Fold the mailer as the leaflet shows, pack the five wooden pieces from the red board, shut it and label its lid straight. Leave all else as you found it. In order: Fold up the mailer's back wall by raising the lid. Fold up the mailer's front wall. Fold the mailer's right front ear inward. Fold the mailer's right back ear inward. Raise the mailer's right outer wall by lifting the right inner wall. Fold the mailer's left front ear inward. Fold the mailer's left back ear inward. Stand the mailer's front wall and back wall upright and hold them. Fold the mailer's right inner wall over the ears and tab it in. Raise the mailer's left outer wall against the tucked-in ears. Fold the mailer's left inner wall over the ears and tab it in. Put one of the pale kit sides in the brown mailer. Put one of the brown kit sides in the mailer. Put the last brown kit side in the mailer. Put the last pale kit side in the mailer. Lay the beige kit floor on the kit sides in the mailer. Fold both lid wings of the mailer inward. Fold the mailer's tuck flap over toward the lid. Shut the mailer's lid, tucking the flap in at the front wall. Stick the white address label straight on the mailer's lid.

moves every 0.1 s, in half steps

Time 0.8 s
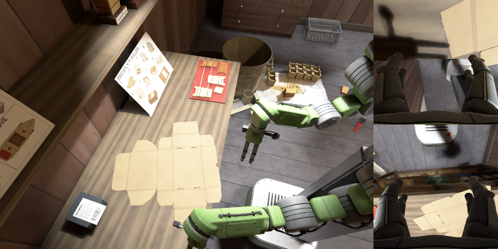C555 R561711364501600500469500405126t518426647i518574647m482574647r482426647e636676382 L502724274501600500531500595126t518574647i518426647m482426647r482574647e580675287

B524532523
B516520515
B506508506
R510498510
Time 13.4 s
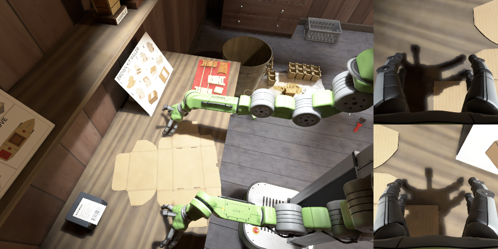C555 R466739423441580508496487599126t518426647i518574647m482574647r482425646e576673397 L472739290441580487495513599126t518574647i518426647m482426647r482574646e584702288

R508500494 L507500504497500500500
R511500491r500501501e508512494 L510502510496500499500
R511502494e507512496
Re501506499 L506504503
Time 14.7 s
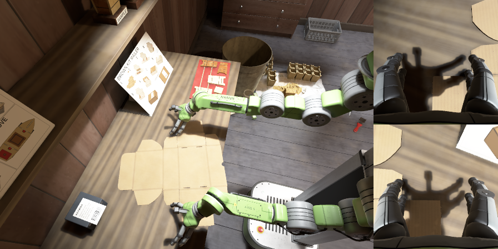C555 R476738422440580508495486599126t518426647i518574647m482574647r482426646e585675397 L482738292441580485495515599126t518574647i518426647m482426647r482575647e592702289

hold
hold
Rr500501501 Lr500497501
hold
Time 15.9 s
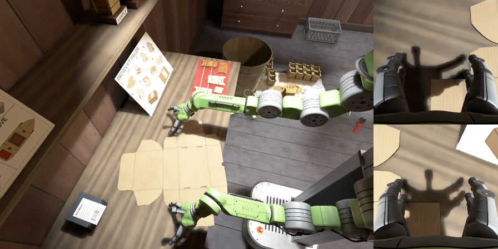C555 R475739423441580508496487599126t518426647i518574647m482574647r482425646e585676397 L480739293442581487496513599126t518574647i518426647m482426647r482571648e591702289

R560502516503514491500r500503501e541528492 L500502523498512493500e493496502
R565502516500516492500 L501502525497514492500r500502500
R565502516500516492500 L499502524498514490500r500504499
R564500517501516490500 L498502523498514490500r500505499
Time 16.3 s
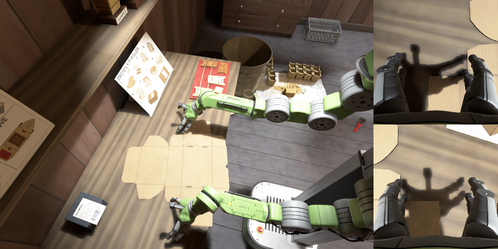C555 R488739426447583514506487599126t518426647i518574647m482574647r482427647e595681395 L480739298446584492506513599126t518574647i518426647m482426647r482570648e588700290

R563500519501516490500 L496502524497514492500r500505498
R563500519501516490500 L498502526497514492500
R564500517500516489500 L499502527498514493500r500504498
R564500514498516490500 L498500528498514493500r500504498
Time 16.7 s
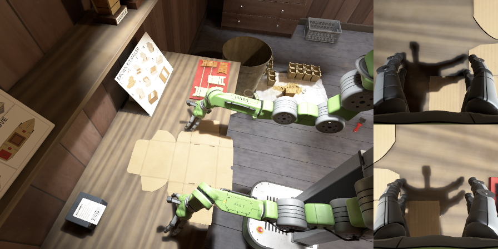C555 R501739430455587520517486598126t518426647i518574647m482574647r482427647e603683394 L479739303451587496517514598126t518574647i518426647m482426647r482572647e584698291

R564500514500516492500 L498500528497514492500r500504498
R562500513500516492500r500499500 L499498527497514492500
R545500508498512493500 L500498520500510494500
R521500504r500499499
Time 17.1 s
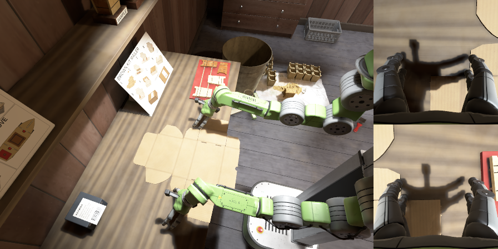C555 R513739433462589523527487595126t518426647i518574647m482574647r482427647e610684393 L478740308456590500527514595126t518574647i518426647m482426647r482575646e581696293

Rr500499499 L501498501500500500500
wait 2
Lr500501500
Rr500499500
L500496500
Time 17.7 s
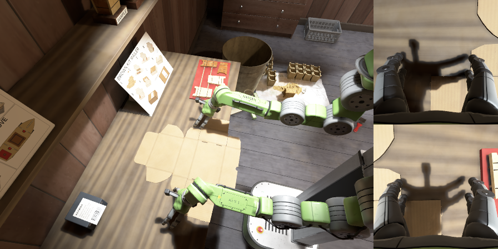C555 R514739433463590523527486595126t518426647i518574647m482574647r482426646e610684393 L478740308456590500527514595126t518574647i518426647m482426647r482576646e581696293

Lr500500501
Lr500499500
hold
Lr500499500
R501496501497500500500t500504500i500496500m500496500r500504500 L504488501t500496500i500504500m500504500r500496500
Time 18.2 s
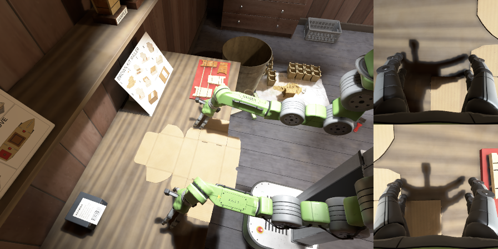C555 R514739433463590523527486595126t518426647i518574647m482574647r482425646e610684393 L478739309456590500527514595126t518574647i518426647m482426647r482574646e580696293

R504486507490504504500t500510500i500491500m500491500r500510500 L513458507t500490500i500510500m500510500r500490500
R504474513480506509500t500512500i500489500m500489500r500512500 L526438516497504500500t500488500i500512500m500512500r500488500
R505470515476506510500t500510500i500489500m500489500r500511500 L546450530493520499500t500490500i500511500m500511500r500489500
R500472514476506510500t500507500i500489500m500489500r500511500 L562476540489534497500t500493500i500511500m500511500r500489500
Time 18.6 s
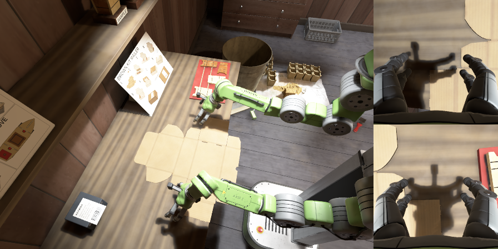C555 R514735435459590514531499595107t518439647i518562647m482562647r482438647e611682395 L483730312456590500533516593107t518561647i518439647m482439647r482562647e583694294

R492476509475506509500t500505500i500489500m500489500r500511500 L566492544487540496500t500495500i500511500m500511500r500489500
R482480505475506509500t500505500i500489500m500489500r500511500 L566498544486542495500t500495500i500511500m500511500r500489500
R476488499476508510500t500506500i500489500m500489500r500511500 L566500544484544496500t500494500i500511500m500511500r500489500
R473496493476508510500t500507500i500489500m500489500r500511500 L566500544484546496500t500493500i500510500m500510500r500489500
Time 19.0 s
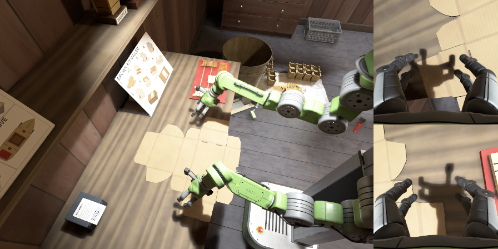C555 R510732436453588500535519592087t518446647i518549647m482549647r482451647e608679400 L497729322458591504559524577087t518554647i518452647m482452647r482549647e593696295

R474498492476506510500t500508500i500489500m500489500r500511500 L567498545486546495500t500492500i500504500m500504500r500495500
R476500491478506509500t500508500i500496500m500496500r500505500 L567498545486544495500t500491500i500504500m500504500r500496500
R474500489476506510500t500509500i500496500m500496500r500504500 L566498544487544496500t500495500i500501500m500501500r500499500
R474502489476508510500t500509500 L566500544487544496500t500496500i500513499m500513499r500487499
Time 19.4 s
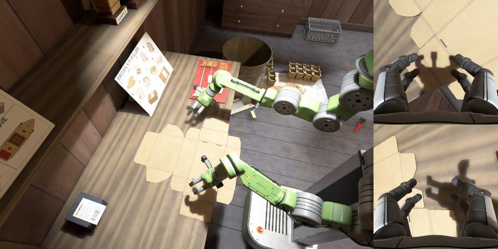C555 R504732434447584487537537585068t518456647i518540647m482540647r482460647e605678404 L511728331462592507581529551071t518545647i518457647m482457647r482542647e600697295

R474502489476508510500t500501500i500491499m500491499r500509499e486514514 L567500545484544496500t500501500i500502500m500502500r500499500e513498501
R476502488476506510500t500500499i500499500m500499500r500501500e492512509 L567500545484544496500t500499500i500501500m500501500r500499500e520504505
R474502489476506510500t500502500i500501500m500501500 L566498544487544496500t500497500i500495500m500495500r500505500
R474500489476506510500 L566498544487544496500i500497500m500497500
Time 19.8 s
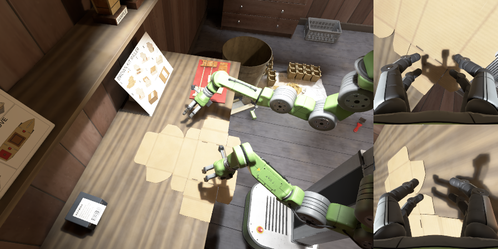C555 R498732431440576476538554575061t518459647i518536647m482536647r482464647e602679407 L525728341467594508593532518066t518543647i518461647m482461647r482539647e605698295

R474502489478506512500 L566502544486544495500
R474502489478508512500t500501500 L562512540484544496500
R476502491476508510500 L546536530484544496500
R474502489476506510500 L530554518487538496500
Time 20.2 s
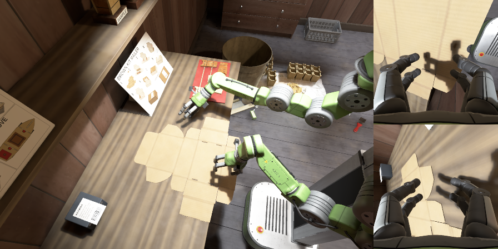C555 R491733429433566467537569562060t518462647i518538647m482538647r482462647e599680410 L538732350471596507594529484066t518541647i518459647m482459647r482541646e609698295

R474502489478506509500 L513552507494522497500
R474502486478508509500 L504542501
R476502488476508510500 L501530499
R476502488476506510500 L503522497
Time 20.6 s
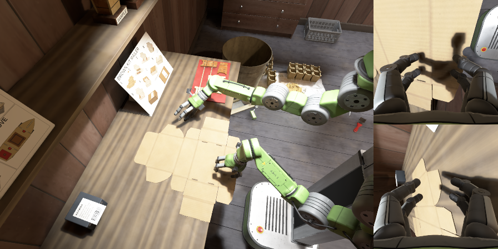C555 R485733427427555459535581547060t518462647i518538647m482538647r482462647e595680412 L539741351473596507592528474066t518541647i518459647m482459647r482541646e610701295

R474502489476506510500 L503522497
R474502481480506509500 L501520499
R479502461489498506500 L501512499
R483502442497490503500
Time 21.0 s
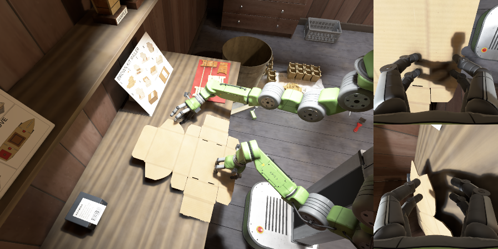C555 R480734422423544454530589534060t518462647i518538647m482538647r482462647e591681413 L540745351473596507593527474065t518541647i518459647m482459647r482540646e610703294

R486500434501486501500
R487502432501486501500 Lr500502501
R486500434501486501500
R488500444501488501500 Lr500503501
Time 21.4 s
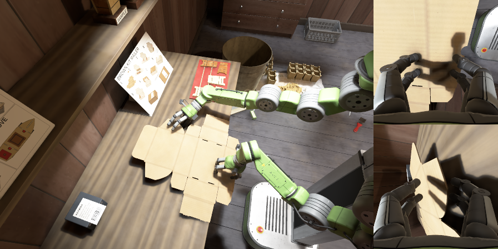C555 R476735408428544447526589538060t518462647i518538647m482537647r482462647e587680410 L540745351473596507593528474065t518541647i518459647m482459647r482540647e610703294

R494500466
R501500487500498500500 Lr500503500
hold
hold
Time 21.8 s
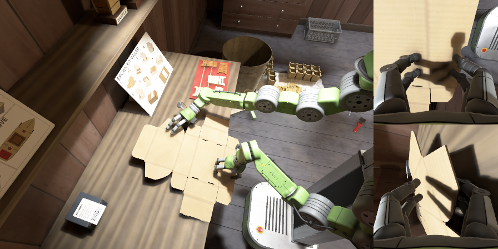C555 R475735404429544445525589539060t518462647i518538647m482537647r482462647e585680408 L540745351473596507593528474065t518541647i518459647m482459647r482541647e610703294

Rm500502500e493484504 L501488499503500506500t500496500i500504500m500504500r500497500e507488493
Rm500503500 L501476499503500511500t500495500i500505500m500505500r500495500e514490488
L501470499505500515500t500495500i500505500m500505500r500495500e514498488
L500472500505500515500t500495500i500505500m500505500r500495500
